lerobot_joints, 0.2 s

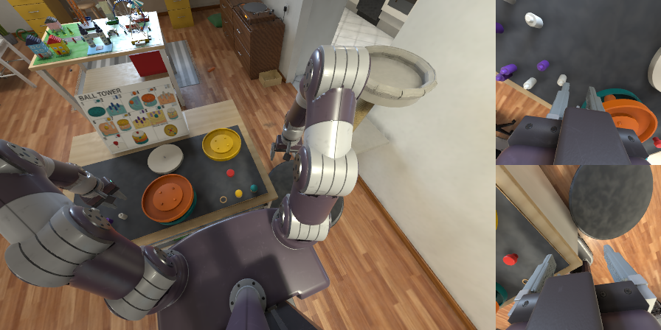R joints 24 18 22 118 0 22 0, 345 -316 922, 0 0 -100, -41 -91 0, 94. L joints 31 33 25 93 1 30 0, 407 390 881, 0 -2 -100, 52 -85 1, 35. Torso joints 711. Base. Camera 5 -23 1570, 48 -17 -86, -34 -94 0
{"right_j1.pos": 24.2, "right_j2.pos": 18.0, "right_j3.pos": 22.2, "right_j4.pos": 118.0, "right_j5.pos": 0.1, "right_j6.pos": 21.8, "right_j7.pos": -0.3, "right_grip.pos": 100, "left_j1.pos": 30.5, "left_j2.pos": 32.6, "left_j3.pos": 25.1, "left_j4.pos": 92.6, "left_j5.pos": 1.3, "left_j6.pos": 30.3, "left_j7.pos": 0.0, "left_grip.pos": 37, "t1.pos": 710.6, "forward.pos": 0.0, "left.pos": 0.0, "turn_left.pos": 0.0}

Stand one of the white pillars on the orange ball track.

{"right_j1.pos": 24.2, "right_j2.pos": 18.0, "right_j3.pos": 22.2, "right_j4.pos": 118.0, "right_j5.pos": 0.0, "right_j6.pos": 21.8, "right_j7.pos": -0.1, "right_grip.pos": 100, "left_j1.pos": 35.8, "left_j2.pos": 39.7, "left_j3.pos": 21.6, "left_j4.pos": 83.5, "left_j5.pos": 0.6, "left_j6.pos": 35.5, "left_j7.pos": 0.8, "left_grip.pos": 37, "t1.pos": 710.6, "forward.pos": 0.1, "left.pos": 0.0, "turn_left.pos": 0.0}
